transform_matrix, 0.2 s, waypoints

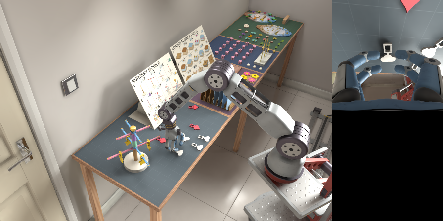R 600 -431 816, -14 20 -97, -82 -57 0, 29, tips 18 -22 131, 18 23 131, -18 23 131, -18 -22 131. Base. Camera 1164 559 2047, -34 -68 -64, -89 45 0
matrix: 0.553 -0.822 -0.137 0.600 -0.798 -0.569 0.197 -0.431 -0.240 0.001 -0.971 0.816; gripper: 0.029; thumb: 0.018 -0.022 0.131; index: 0.018 0.023 0.131; middle: -0.018 0.023 0.131; ring: -0.018 -0.022 0.131
base: 0.000 0.000 0.000

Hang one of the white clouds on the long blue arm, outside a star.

matrix: 0.555 -0.821 -0.134 0.595 -0.797 -0.571 0.199 -0.427 -0.240 -0.003 -0.971 0.786; gripper: 0.030; middle: -0.018 0.022 0.131
